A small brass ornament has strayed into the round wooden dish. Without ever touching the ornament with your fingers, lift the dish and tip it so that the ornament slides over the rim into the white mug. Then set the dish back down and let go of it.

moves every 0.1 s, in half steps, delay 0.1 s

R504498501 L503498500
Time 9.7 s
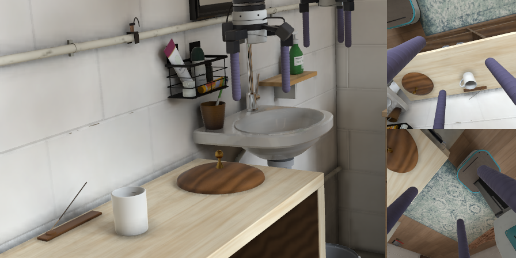C513 R590547681500600500555500583116e655475754 L526556571500600500445500417116e600448621

L502500507500502503500
R503498500 L501506518499506507500
L497514539497514513500
L494522559498522519500
L488530578497528526500
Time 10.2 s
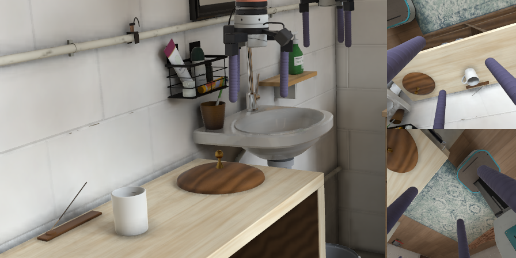C513 R590547681501600500555500583116e655475754 L525560579491600499437494423116e604447624

L486538591495534532500e536490522
L486540594495536532500e532490508
L487536590496534530500e523486485
L488534585499530530500e511484460
L488530578499528527500
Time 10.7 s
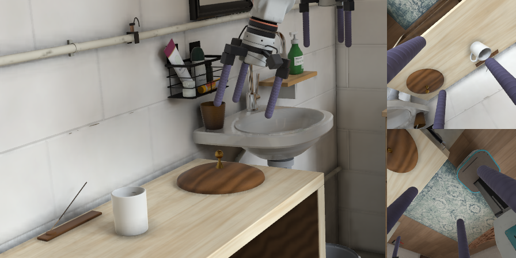C513 R590547681500600500555500583116e655475754 L520571604464593502421470447116e612443623

L492526568498526524500
L493522563498522522500
L492520561498522522500
L494522562498522522500
L493524566498524522500e436530407
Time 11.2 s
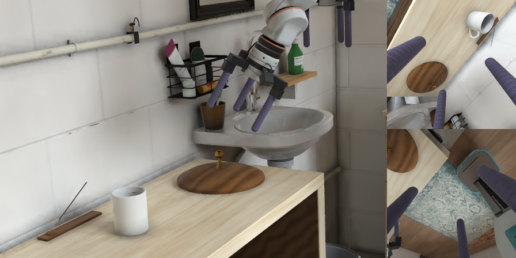C513 R590547681500600500555500583116e655475754 L517578622447584509419452466116e605443599

L492526571498526522500e430540431
L491526575498526524500e423548448
L491528585497528529500
L490532595498534532500
L491536601499536533500
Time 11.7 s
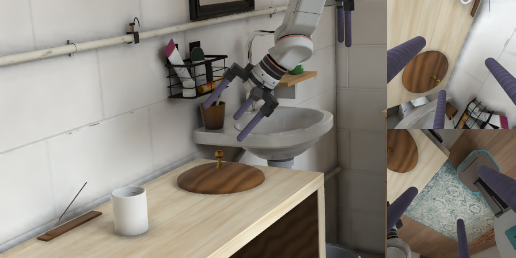C513 R590547681500600500555500583116e655475754 L514587644432570523427432490116e584456590

L491536601499536533500e416576535
L491538601496536533500e425576555
L492538602496536533500e435576568
L494538603496538533500e444578576
L496536597496536530500e457574576
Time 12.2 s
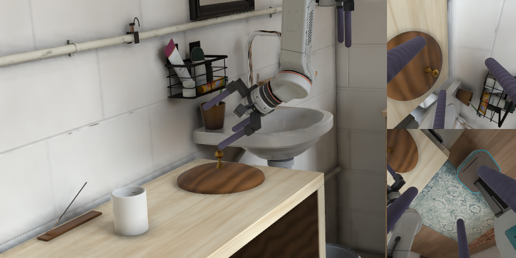C513 R590547681500600500555500583116e655474754 L510597672425549545452413514116e566475605

L499532584497532526500e469566565
L500526564498524522500e477554551
L502518542499516514500
L502510522499510507500
hold
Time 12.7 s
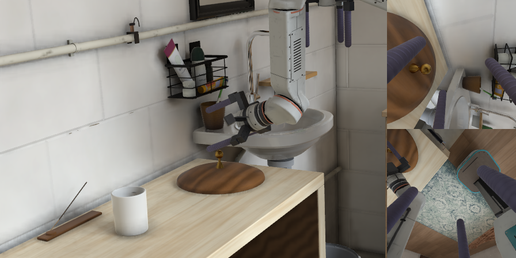C513 R590547681500600500555500583116e655474754 L509603687428538558471407523116e561487617

hold
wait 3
L504496501
hold
hold
L502500501
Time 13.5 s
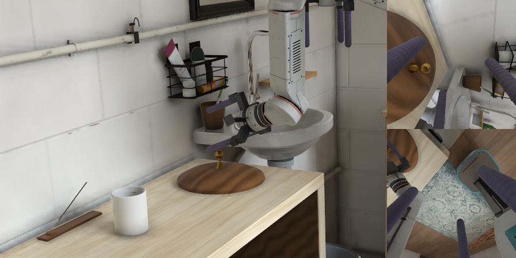C513 R590547681500600500555500583116e655475754 L509603688428538559471407524116e561486617

L494506508
L485516516
L469534529
L457546537
L458550536e483564527
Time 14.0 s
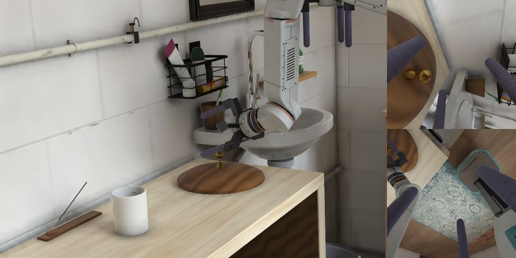C513 R590547681500600500555500583116e655475754 L502611693428538559471407523116e559495622

L468546530e485562521
L482540519e489550517
L494532508
L504520498
L513514490
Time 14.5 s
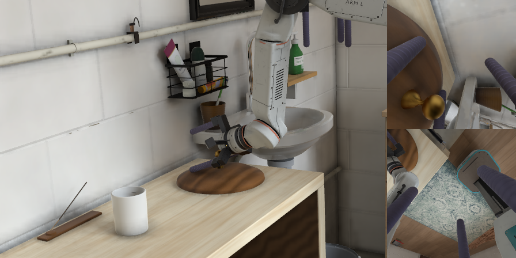C513 R590547681500600500555500583116e655474754 L496620698428537559472407524116e556505626

L529514474
L548516456
L561516444e497496482
L567516439e495498478
L567516436e495498481
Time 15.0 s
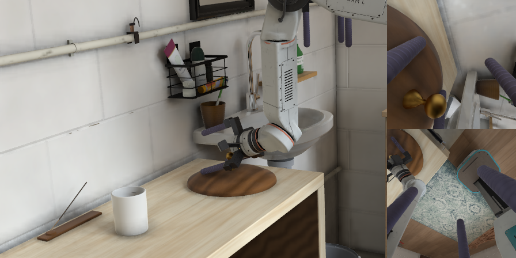C513 R590547681500600500555500583116e655475754 L508620688427535559473406522115e556503623

L568516434e497498485
L570516436e497502487
L569516437e496506486
L565516439497500495500e494508485
L561516444e494510488
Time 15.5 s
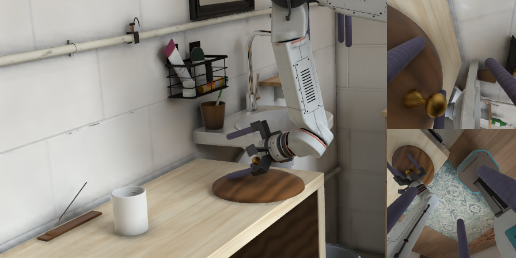C513 R590547681500600500555500583116e655475754 L524620673427535559474406522116e556502620

L548510456
L535500466
L527482476
L528462479
L542456467e508464478
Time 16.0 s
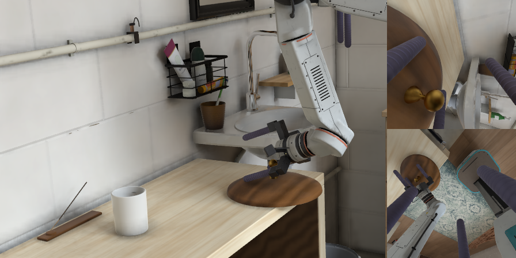C513 R589547681501600500555500583116e655475754 L533616664428537559471407524116e557498617

L561464449500500500495e502482476
L574480437508502499500e490514474
L578492429514502498481e479544465
L566504435521504496500e473564447
L548510446527506496500
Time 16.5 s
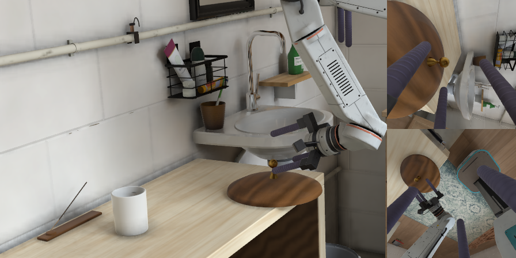C513 R590547681500600500555500583116e655475754 L551612648430533563469406516097e553502607

L539512449531506497500
L539512449532506495484
L539514449535506495500
L539516449536508493500
L537516448538508495488
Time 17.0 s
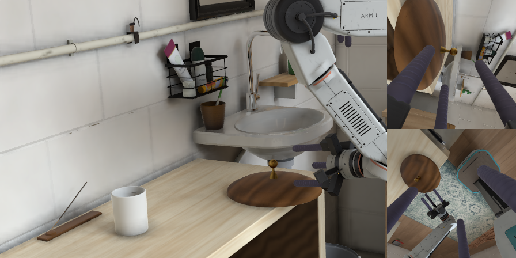C513 R590547681500600500555500583116e655475754 L561616634435515575464407488081e552523580

L532516457536508493500
L524518468533508494500
L519520477532508495500e530558434
L518520478532508495492e532558441
L513520484532508495500e520560478
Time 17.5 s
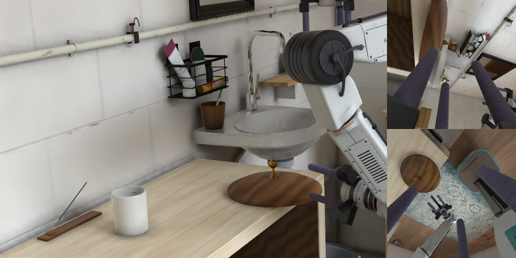C513 R590547681500600500555500583116e655475754 L567621625441492580458418461061e560541558

L505524497531508494500e510560503
L502526504531508494500e511562509
L501526506531506494494e514562508
L500526503531506494500e514562514
L500528503532506492500e519566515
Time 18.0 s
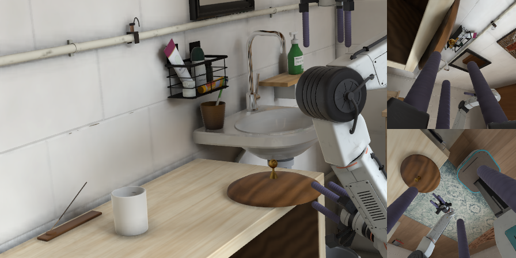C513 R590547681500600500555500583116e655475754 L567629625445470578451436441055e565559560

L499530504533506494500e525566510
L499528504531506494497e530562504
L500522503525506494500e531550497
L500514500515504497500e522532495
hold
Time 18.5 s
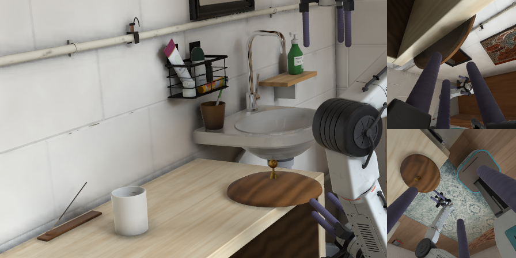C513 R590547681500600500555500583116e655475754 L567636626448453571444456430052e573574559

hold
hold
hold
L495492509
L488486521500500500494e494492501
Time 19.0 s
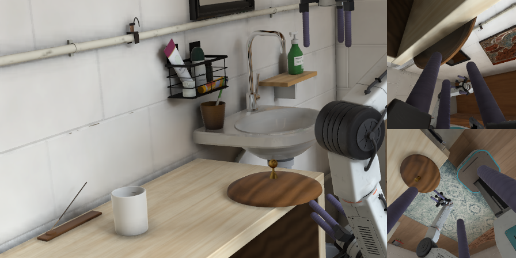C513 R590547681500600500555500583116e655475754 L566636626447453571444455430052e572574560

L478476536e491484498
L470472543500500500490e489482501
L467470548e487482503
L470470547500500500493e487482507
L475476541
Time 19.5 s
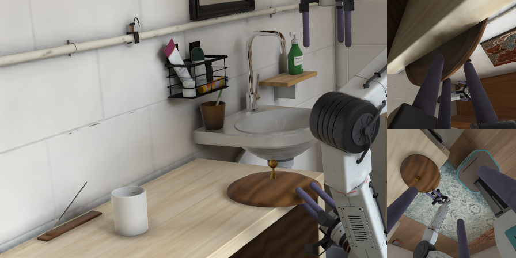C513 R590547681500600500555500583116e655475754 L558629638447453571444456429035e569569560

L481482531500500500497
L488488521
L493492512500500500491
L498494506
L500496503499500502495
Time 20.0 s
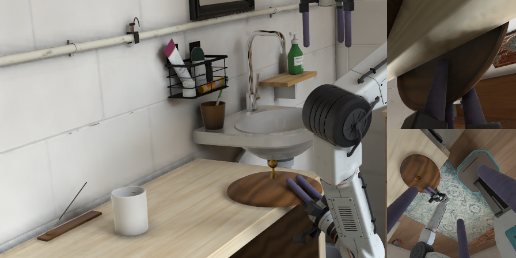C513 R590547681500600500555500583116e655475754 L554626643447453571444456429023e567567562

hold
L500496503500500500480
hold
L502494501
L502492501
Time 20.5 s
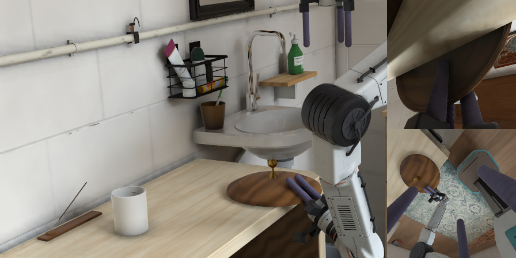C513 R590547681500600500555500583116e655475754 L554626644447453571444457429019e567567563

L500488500
L501480498500498503500
L501472498502498501500
L497466495502494501500
L489460488503490503500
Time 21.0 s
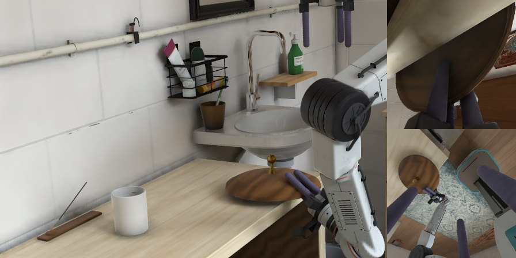C513 R590547681500600500555500583116e655475754 L553621643445454570446456428019e566562559

L483454483503486503500
L476448478500482503500
L471446472500478503500
L468446466503474503500
L462450464503470503500
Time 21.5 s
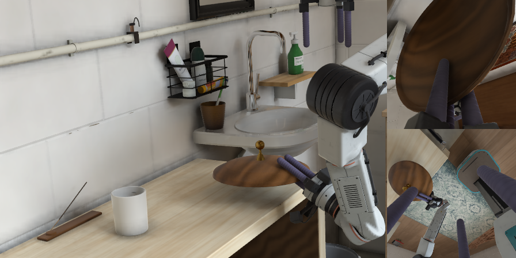C513 R590547681500600500555500583116e655475754 L545608636433454558461456419019e568554550

L457456460502468501500
L455460461502468501500
L453466462500468500500
L453472462500468500500
L453476462501468498500
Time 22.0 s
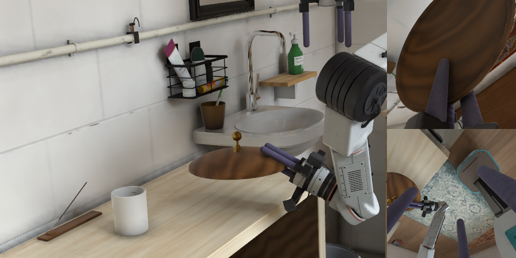C513 R590547681500600500555500583116e655475754 L532599625417456534487455411019e571550544

L450480463501466498500
L449484464501468498500
L452488464500468497500
L454486465498470499500
L460488470498474499500
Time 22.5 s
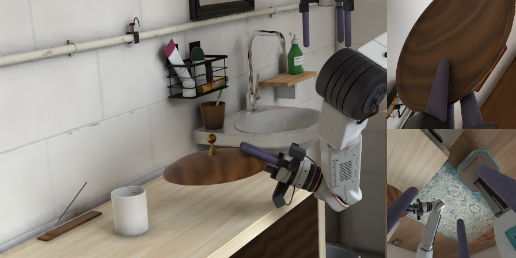C513 R590547681500600500555500583116e655475754 L517595614409459507514455412019e571548544

L467490474500476500500
L475490480500480500500
L480492484500486500500
L486492489500490500500
L493492492500494500500
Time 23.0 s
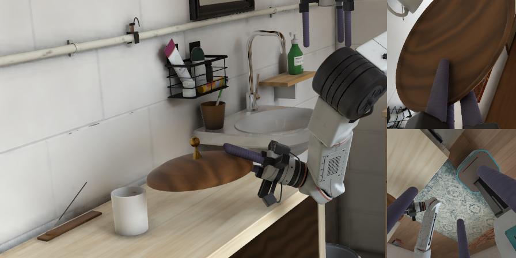C513 R590547681500600500555500583116e655475754 L510594608408462491528454416019e570548546

hold
L503494500499500504500
hold
L502496501
L502494501
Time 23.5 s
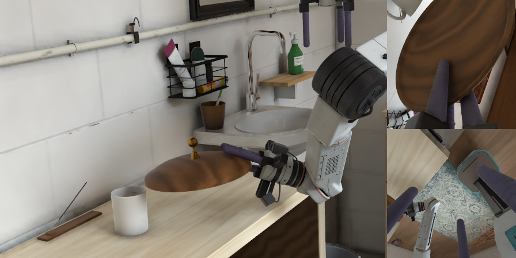C513 R590547681500600500555500583116e655475754 L509594608408461490529454416019e570548546

L502490501501500498500
L499486502502500494500
L492478501503498487500
L487470503504498483500
L484466500505500478500
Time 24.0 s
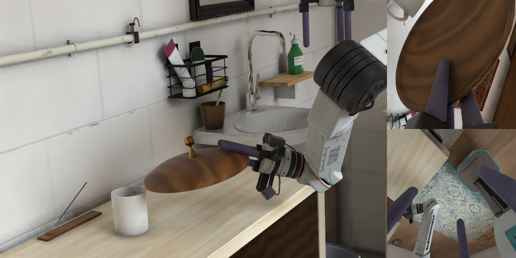C513 R590547681501600500555500583116e655475754 L507590608405472488524454415019e571543543

L483466499503502477500
L481462498503500477500
L480460496503500477500
L477460497503500477500
L474460497502500478500
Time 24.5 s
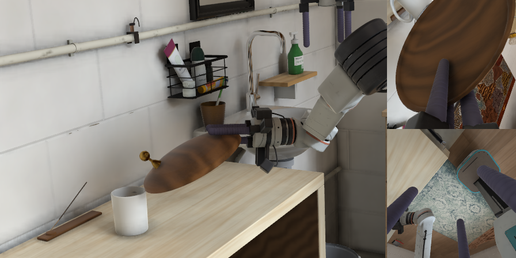C513 R590547681501600500555500583116e655475754 L501582608401498487512452413019e580534532

L474464497502502478500
L477468497502502478500
L484474497501500483500
L490482500500500490500
L496488502
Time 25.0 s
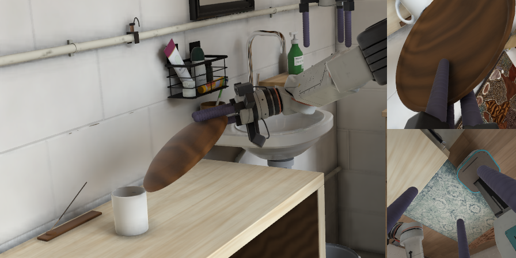C513 R590547681500600500555500583116e655475754 L494575607402517488502453412019e585531526

hold
hold
hold
L514498501499500507500
L527500504499500514500
L542506508498502524500
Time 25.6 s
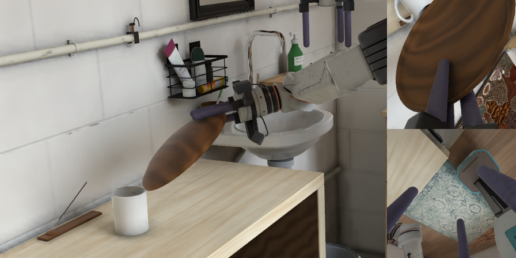C513 R590547681500600500555500583116e655475754 L496575607402514488504452412019e585531527

L556512514499506530500
L565522521500516528500
L570528531501524527500
L574532539503530525500
L576538546504536524500
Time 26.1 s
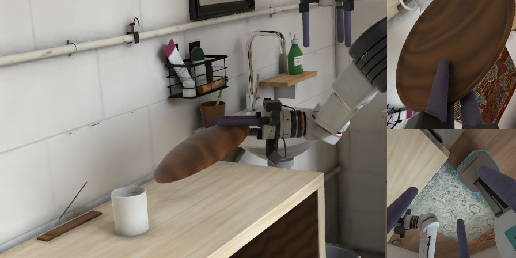C513 R590547681500600500555500583116e655475754 L512581613401489503503454411019e582535530

L575540550504540524500
L575542550504540524500
L576544549504540521500
L575548547504540521500e473540537
L571556549505540519500e471550546
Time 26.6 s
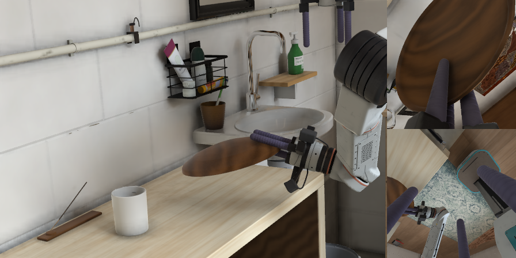C513 R590547681500600500555500583116e655475754 L532594627413469538477456413019e575543537

L568566550506540515500
L562570547507540511500
L558572546507538511500
L551568541507534508500
L542560531505526507500
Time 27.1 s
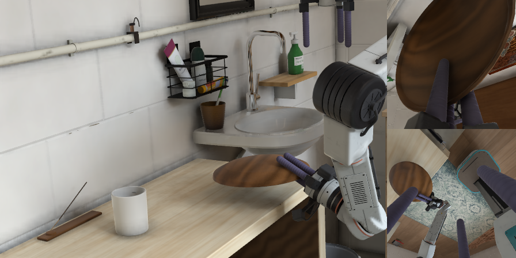C513 R590547681500600500555500583116e655475754 L550614640438456565451457424019e569560553

L528548520503516505500
L514534511503508503500
L506522505
L504512501
L503504500
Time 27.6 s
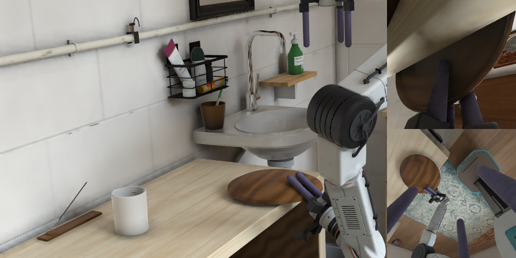C513 R590547681500600500555500583116e655475754 L554625643447453570444458429019e569568559

hold
hold
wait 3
L500494500
hold
hold
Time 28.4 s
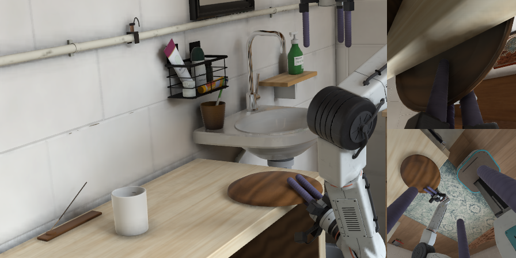C513 R590547681500600500555500583116e655475754 L554625643446453570444458429019e569568559

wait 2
L504498498500500500516
L506500492499500502500
L511504483499500504528
L524516468497500503500
L535526454499500502510
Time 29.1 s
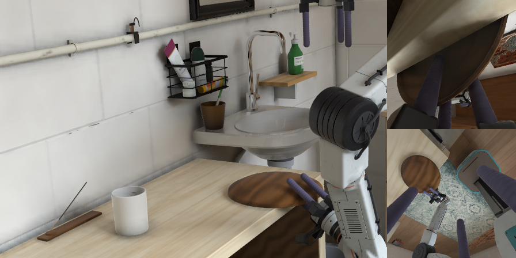C513 R590547681500600500555500583116e655475754 L557627639447453571444456429047e571568557

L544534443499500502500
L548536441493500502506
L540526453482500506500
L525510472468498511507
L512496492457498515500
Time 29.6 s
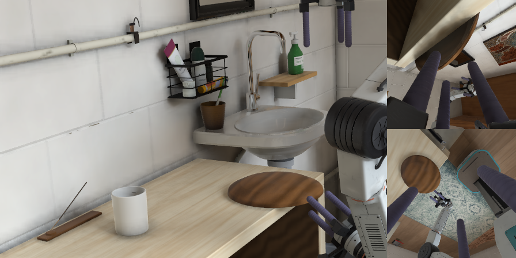C513 R590547681500600500555500583116e655475754 L567635626448461576447444436064e575569550

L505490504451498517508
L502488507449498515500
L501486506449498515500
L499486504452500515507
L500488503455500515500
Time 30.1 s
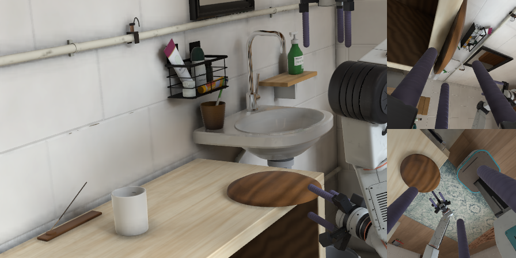C513 R590547681501600500555500583116e655475754 L566632627450493586459414469079e577548537

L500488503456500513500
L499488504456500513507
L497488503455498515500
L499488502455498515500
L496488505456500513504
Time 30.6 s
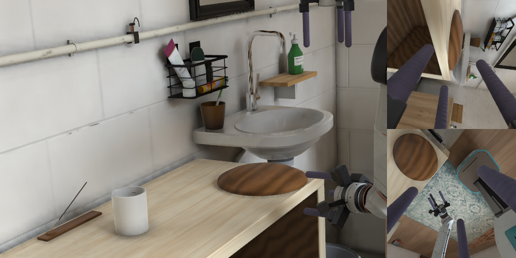C513 R590547681501600500555500583116e655475754 L565629628447523582471404508086e593534521

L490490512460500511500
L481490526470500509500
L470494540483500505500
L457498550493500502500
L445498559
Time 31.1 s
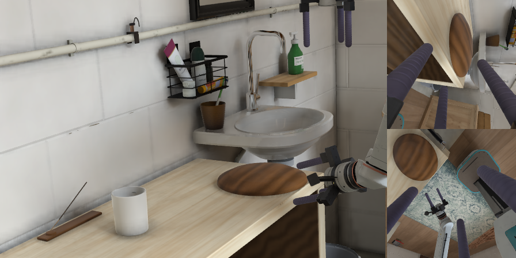C513 R590547681500600500555500583116e655475754 L558628636445537575478407530090e594533521

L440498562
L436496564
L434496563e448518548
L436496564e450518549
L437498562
